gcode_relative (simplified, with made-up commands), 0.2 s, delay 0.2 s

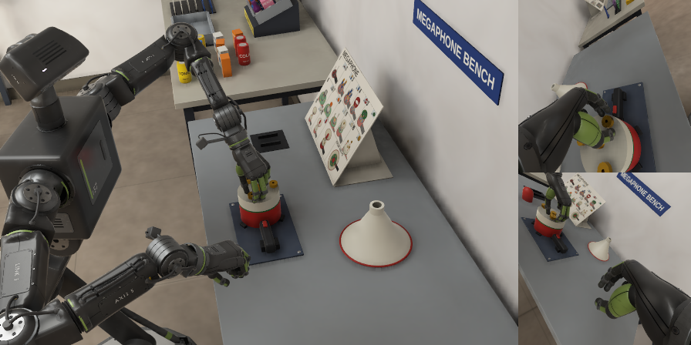R 448 -223 203, 15 15 -98, 70 68 21, 19, tips 15 30 124, 24 64 125, 6 64 125, -10 40 66, -21 39 59. L 441 166 124, -1 0 -100, -69 72 1, 31, tips 15 -24 124, 24 -70 126, 7 -70 125, -10 -40 66, -21 -39 60. Base. Camera 683 -1133 1163, -13 80 -59, 99 10 -8

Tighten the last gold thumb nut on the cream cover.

T1 G91 G1 X0.0 Y0.0 Z0.0 A0.0 B0.0 C0.0 S19.7
T2 G91 G1 X1.3 Y0.9 Z-0.2 A0.2 B-0.3 C17.2 S30.4
